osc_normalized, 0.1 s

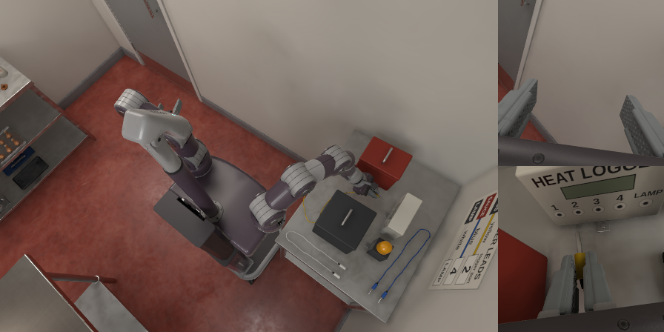R 480 -478 97, 19 -69 -70, -98 -15 -11, 13. L 205 489 355, 83 50 -26, 56 -78 28, 94. Base. Camera -132 -384 1451, 26 32 -91, 61 -78 -10

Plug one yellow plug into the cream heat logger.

[0.001, -0.075, -0.040, 0.000, -0.007, -0.045, 1.00, 0.002, -0.002, 0.001, 0.000, 0.000, 0.000, -1.00, 0.000, 0.000, 0.000]
